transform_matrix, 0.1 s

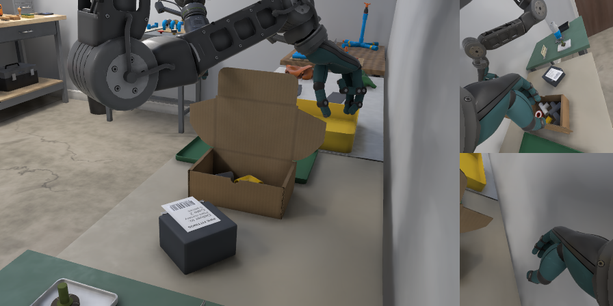R 216 109 1086, 26 -13 -96, 55 84 4, 38, tips 15 20 124, 24 73 125, 6 73 125, -10 40 66. L -170 135 1093, 10 4 -99, -78 62 -5, 38, tips 15 -20 124, 24 -73 125, 6 -73 125, -10 -40 66. Base. Camera 492 -667 1330, -52 75 -40, 81 58 4
right matrix: -0.794 0.547 0.265 0.216 0.533 0.836 -0.130 0.109 -0.292 0.038 -0.956 1.086; gripper: 0.038; thumb: 0.015 0.020 0.124; index: 0.024 0.073 0.125; middle: 0.006 0.073 0.125; ring: -0.010 0.040 0.066
left matrix: -0.618 -0.781 0.095 -0.170 -0.781 0.623 0.040 0.135 -0.091 -0.049 -0.995 1.093; gripper: 0.038; thumb: 0.015 -0.020 0.124; index: 0.024 -0.073 0.125; middle: 0.006 -0.073 0.125; ring: -0.010 -0.040 0.066
base: 0.000 0.000 0.000

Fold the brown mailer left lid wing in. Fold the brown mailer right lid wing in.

right matrix: -0.881 0.414 0.227 0.200 0.405 0.910 -0.088 0.142 -0.244 0.014 -0.970 1.075; index: 0.024 0.072 0.125
left matrix: -0.659 -0.748 0.072 -0.175 -0.749 0.662 0.025 0.139 -0.067 -0.038 -0.997 1.077; middle: 0.006 -0.074 0.126
